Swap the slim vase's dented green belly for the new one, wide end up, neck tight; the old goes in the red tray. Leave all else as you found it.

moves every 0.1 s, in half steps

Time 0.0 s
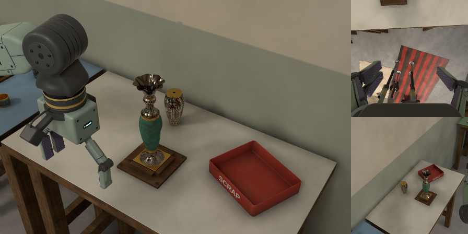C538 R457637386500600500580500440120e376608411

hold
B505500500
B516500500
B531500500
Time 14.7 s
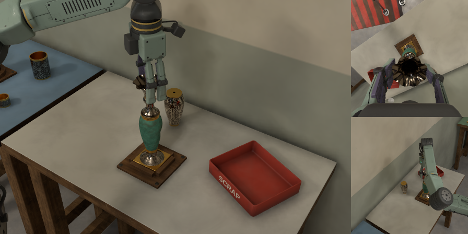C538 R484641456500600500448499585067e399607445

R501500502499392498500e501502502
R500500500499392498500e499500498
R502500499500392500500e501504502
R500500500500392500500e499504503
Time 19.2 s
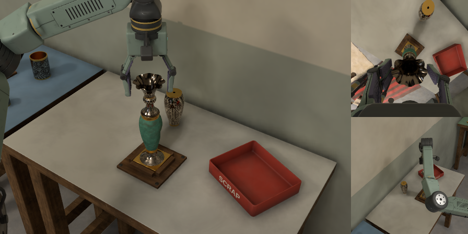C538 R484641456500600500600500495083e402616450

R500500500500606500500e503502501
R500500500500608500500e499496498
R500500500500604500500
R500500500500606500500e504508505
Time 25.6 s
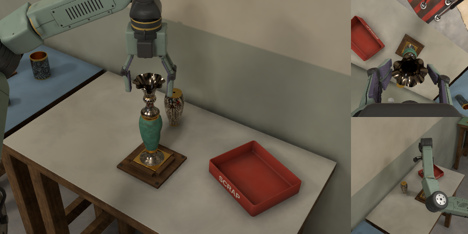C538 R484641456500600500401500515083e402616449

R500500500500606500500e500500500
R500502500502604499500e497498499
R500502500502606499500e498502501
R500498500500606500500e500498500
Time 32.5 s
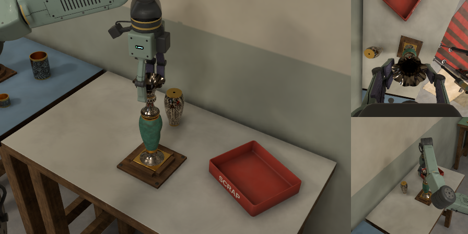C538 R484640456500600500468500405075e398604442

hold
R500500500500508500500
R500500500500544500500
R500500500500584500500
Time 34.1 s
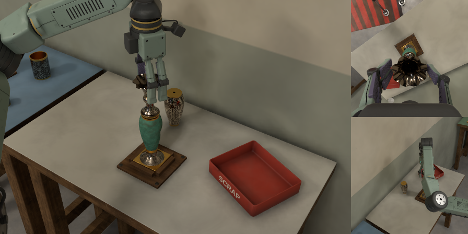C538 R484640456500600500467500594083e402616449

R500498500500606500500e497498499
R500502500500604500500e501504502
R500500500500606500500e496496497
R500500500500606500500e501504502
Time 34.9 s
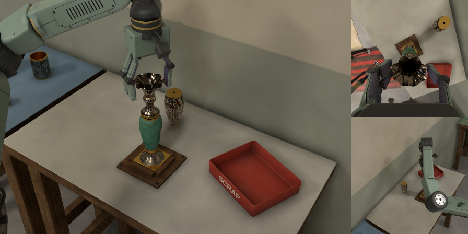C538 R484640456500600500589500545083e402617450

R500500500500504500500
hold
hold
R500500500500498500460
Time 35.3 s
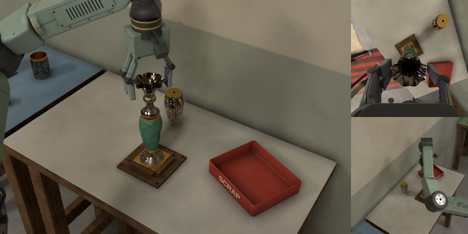C538 R484640456500600500590500544082e402616450

R500500500500500500460
R500500500500500500460
R500500500500500500460
R500500500500500500460
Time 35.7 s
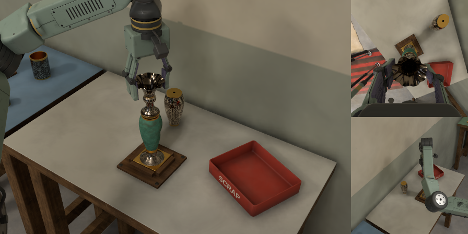C538 R484640456500600500590500544068e402616450

R500500500500500500490
R500500500500500500490
R500500500500500500490
R500500500500492500500
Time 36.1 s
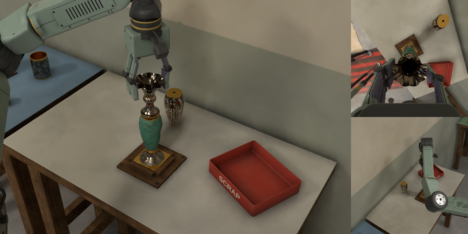C538 R484640456500600500590500544067e402616450

R502500499500454500500
R502500499500414500500
R500500500500394500500
R500500500500390500500
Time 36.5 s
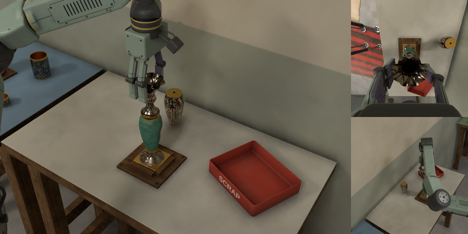C538 R484640456500600500546500589067e400611447

R500500500500390500500
R500500500500388500500e497482488
R500500500500390500500e501502502
R500500500500390500500e501502502
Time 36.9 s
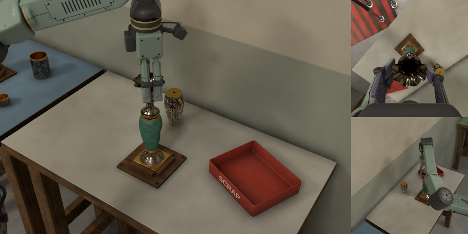C538 R484640456500600500467500595067e399607445

R500500500500388500500e501502502
R501500502500388500500e502498499
R501500502500388500500e502500499
R500500500500390500500e501504502
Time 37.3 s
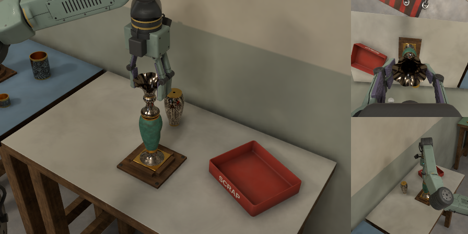C538 R484640456500600500408500540067e399607444

R500500500500390500500e500498500
R500500500500390500500e499502503
R500500500500390500500e500500500
R500500500500388500500e500502500
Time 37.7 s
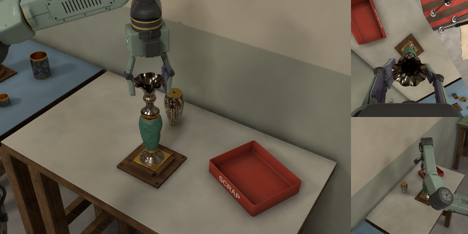C538 R484640456500600500408500461067e399607445

R500500500500388500500e501504502
R501500502500398500500e500500500
R500494500500436500500
R500488500500476500500
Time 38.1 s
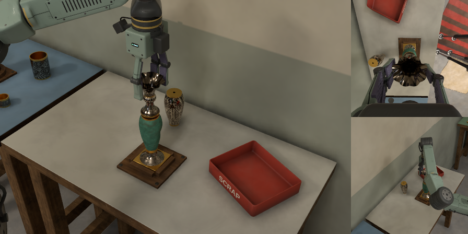C538 R484639456500600500446500416067e399607444

hold
hold
R500498500
hold
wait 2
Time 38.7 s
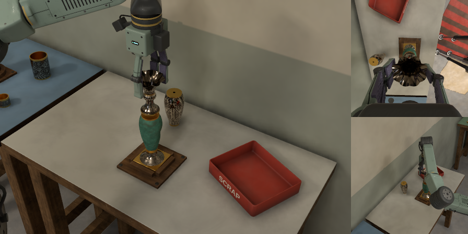C538 R484639456500600500447500415067e399606444

R492480502
R477466507
R449476518
R424500527500502500500
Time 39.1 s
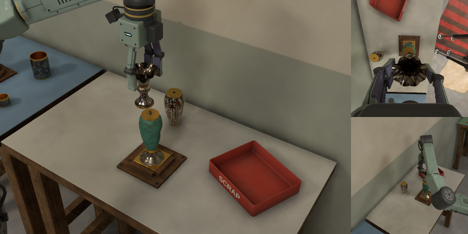C538 R479634458500600500446500416067e395605442

R415528532e424532499
R421550529e428542502
R428568526e429548501
R440576522
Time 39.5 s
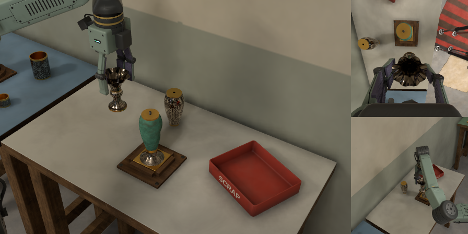C538 R462644464500600500446500416067e379613442

R451588517500502500500
R460592513
R469596510
R479598508
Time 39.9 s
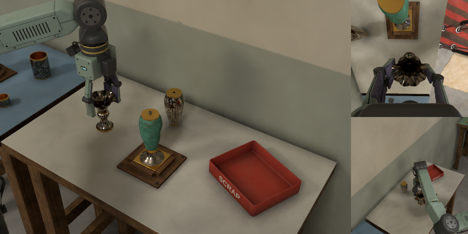C538 R453663467500600500445500417067e369623442

R489588505500502500500
R495572503e487542506
R497550499
R499534498
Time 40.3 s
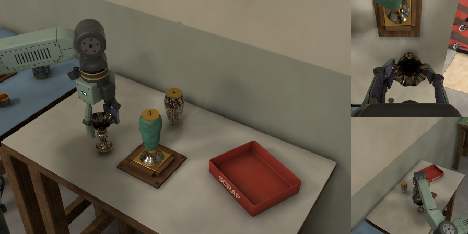C538 R451679468500600500444500417067e365632443

R500520500
R501510502
R500504500
hold
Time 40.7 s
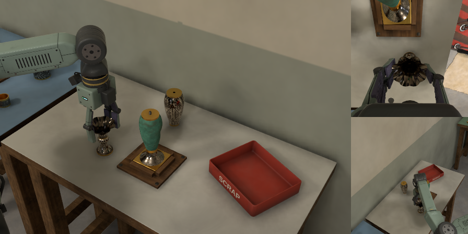C538 R451682468500600500444500417067e365633443

hold
R500504500500500500518
hold
hold
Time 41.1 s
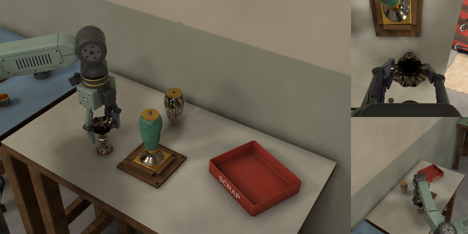C538 R451683468500600500444500417074e365633443

hold
hold
hold
R500484500
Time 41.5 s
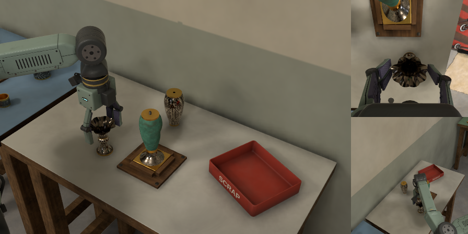C538 R451682468500600500444500417086e365633443

R500456500
R504428498
R513408496
R532404489
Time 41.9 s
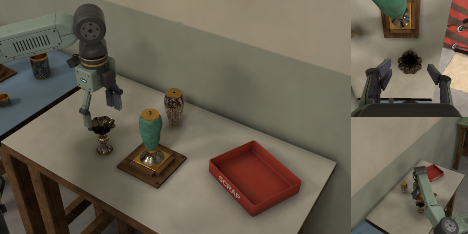C538 R453666467500600500444500417086e367626442

R553408481
R570428475e570458515
R585444470e580464519
R593464467
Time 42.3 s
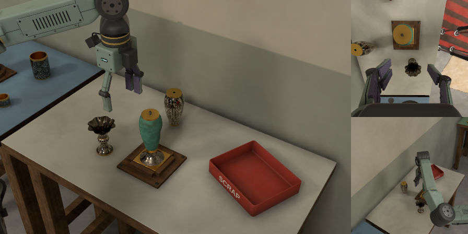C538 R469651462500600500444500417086e381616445

R594482466
R579502471
R555516480
R529518491
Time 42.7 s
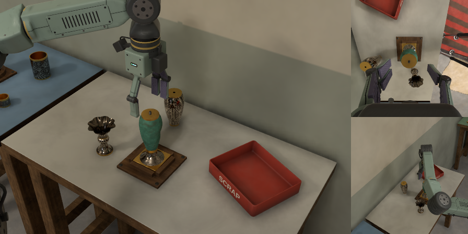C538 R483652456499600500444500417086e396612447

hold
R502502499
hold
hold
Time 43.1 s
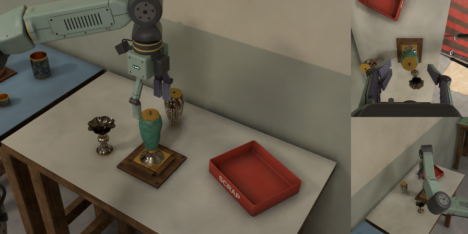C538 R484653456500600500444500417086e397613447

R500522500500500500488
R500546500
R498564501
R500564500e493534512
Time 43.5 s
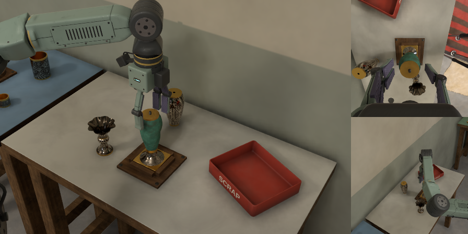C538 R484663456500600500444500417073e395616449

R500552500
R500532500
R500514500
hold
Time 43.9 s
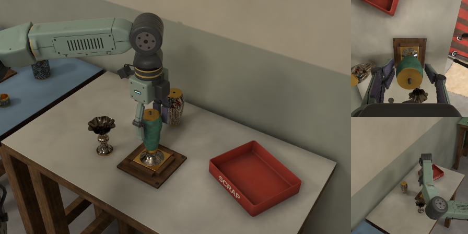C538 R484669456500600500444500417074e395620450

hold
R500500500500500500460
R500500500500500500460
R500500500500500500460
R500500500500500500460
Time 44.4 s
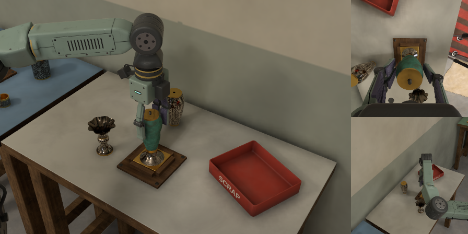C538 R484669456500600500444500417063e395620450

R500500500500500500460
R500500500500500500460
R500500500500500500490
R500500500500500500490
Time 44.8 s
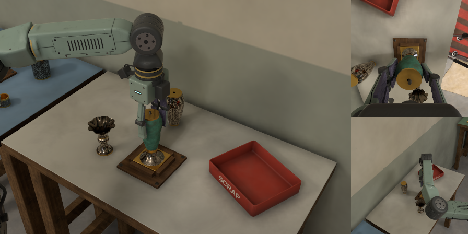C538 R484669456500600500444500417056e395620450

R500500500500500500490
hold
hold
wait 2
R500470500
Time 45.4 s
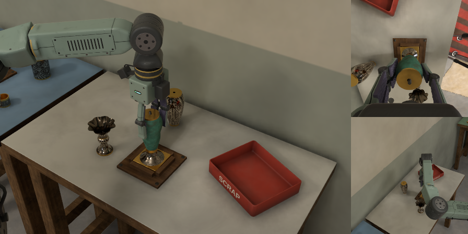C538 R484669456500600500444500417055e395620450

R500438500
R500418500
R500412500
R500410500
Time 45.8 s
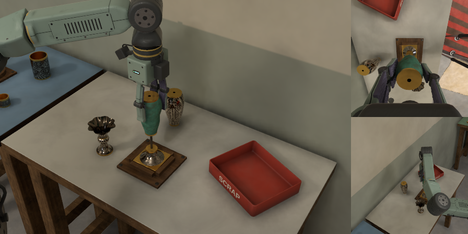C538 R484654456500600500444500417055e396613447

R500410500
R500424500e516472488
R500446500
R500470500
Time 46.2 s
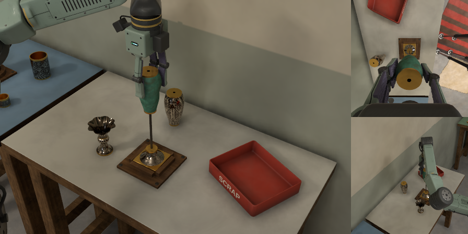C538 R484638456500600500444500417055e400607445

hold
hold
hold
hold
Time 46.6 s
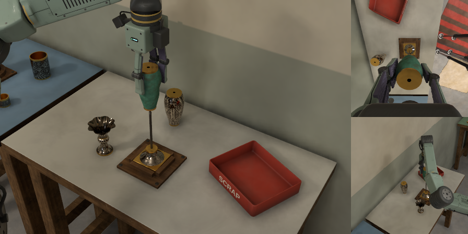C538 R484636456500600500444500417055e400606444

R522492494
R548488488
R575500481
R593518475
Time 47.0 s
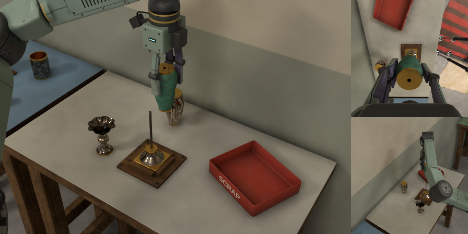C538 R493636453500600500444500417055e409605444

R599532475
R599538475
R597544476
R594548475e583528498
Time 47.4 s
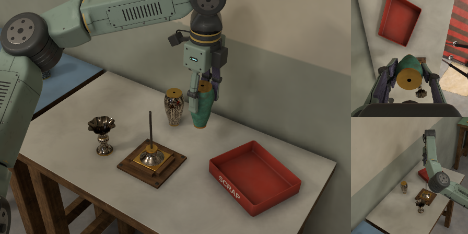C538 R516645447499600500444499417055e427607443

R594552475
R593554475
R589558477
R585564479
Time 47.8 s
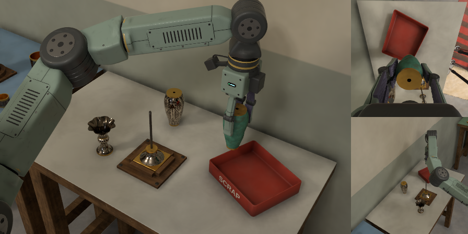C538 R536657442499600500444499417055e446614441

R575574481
R562582486
R538584491
R514578498
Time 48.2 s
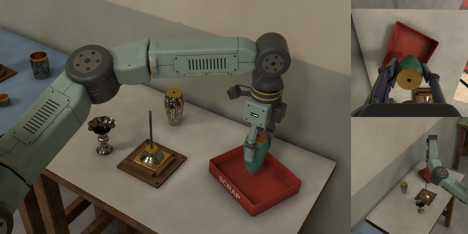C538 R546673439499600500444500417055e457622438

R501560502
R498540501
R499522498
R500512500
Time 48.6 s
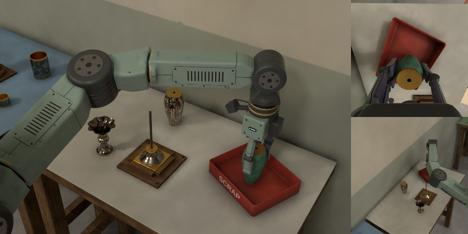C538 R546681439500600500444500417055e456626441

hold
hold
R500502500500500500525
hold
hold
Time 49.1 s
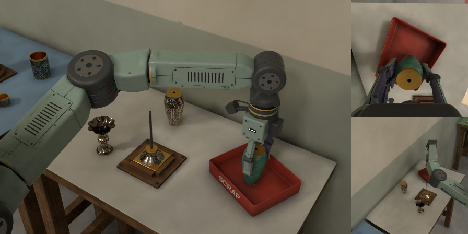C538 R546682439500600500444500417061e456626441

hold
hold
hold
R500496500
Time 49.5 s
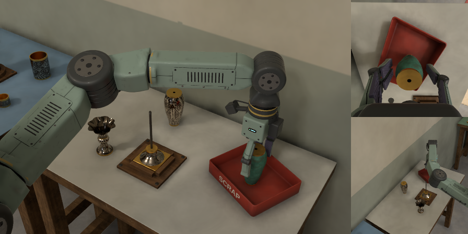C538 R546682439500600500444500417080e456626441

R500472500
R499444503
R491426509
R481422520500500500507
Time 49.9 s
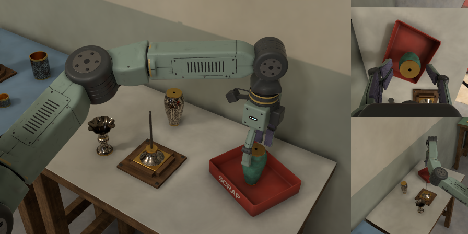C538 R546672440500600500444500417080e456622439

R461442548
R443462570
R431482582
R430492585
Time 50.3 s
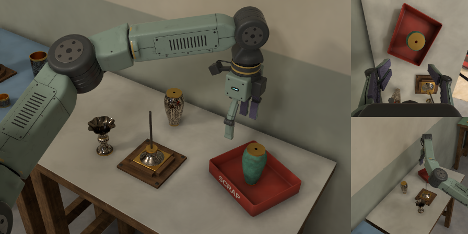C538 R537663451500600500444500417087e446618443

R432498584
R432502584
R431506582
R429508583
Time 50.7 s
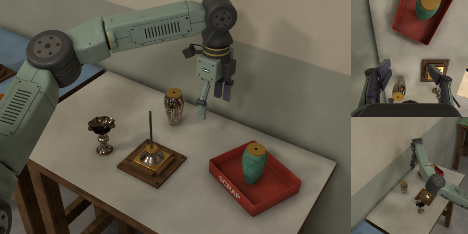C538 R520663471500600500444500417087e434618447

R429508583e453514518
R431508582
R433512581
R437512577
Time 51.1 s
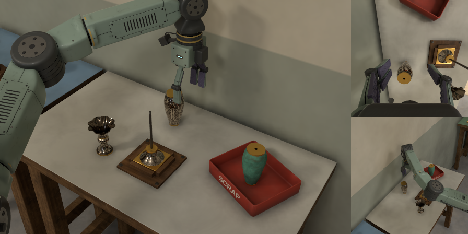C538 R505665489500600500444500417087e425621451

R453510558
R467506538
R485504519
hold
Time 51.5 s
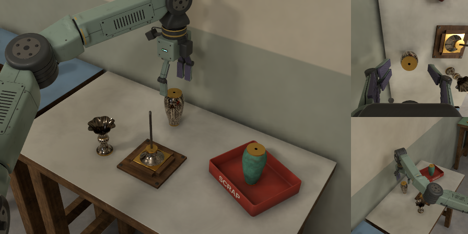C538 R498666498500600500444500417087e422623452

hold
hold
hold
hold
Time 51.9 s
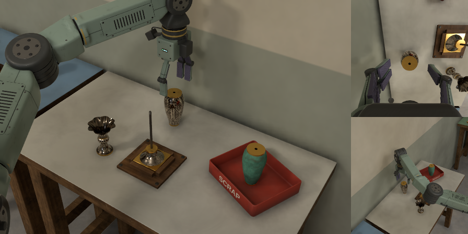C538 R498666498500600500444500417087e422623452

R500522500500500500487
R500546500
R500564500
R500564500
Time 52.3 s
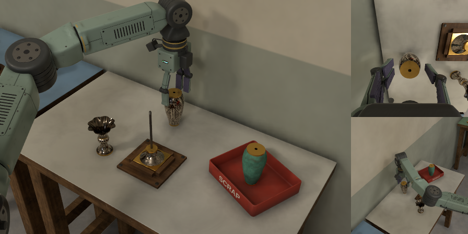C538 R498677498500600500444500417074e421626453

R499550498
R500532500
R500516500
hold
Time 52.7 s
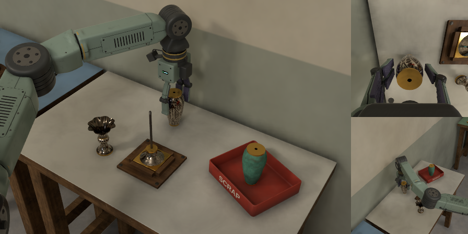C538 R498683498500600500444500417074e419630454

hold
R500498500500500500460
R500500500500500500460
R500500500500500500460
R500500500500500500460
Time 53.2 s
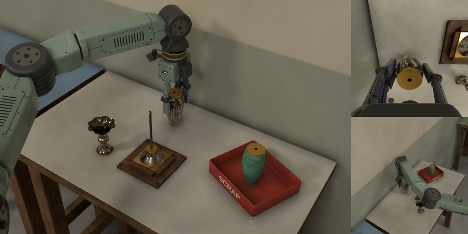C538 R498683498500600500444500417058e419630454

R500500500500500500460
R500500500500500500460
R500500500500500500490
R500500500500500500490
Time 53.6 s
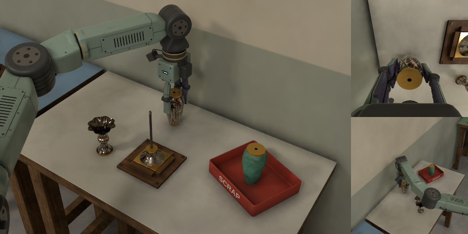C538 R498683498500600500444500417055e419630454

R500500500500500500490
hold
hold
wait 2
R499472494
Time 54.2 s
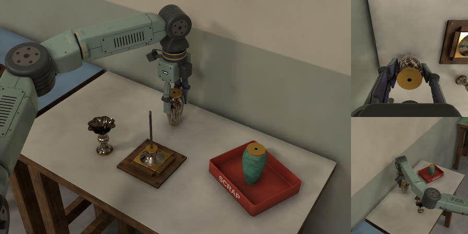C538 R498682498500600500444500417055e419630454

R495442485
R488416466
R482408449
R479408439
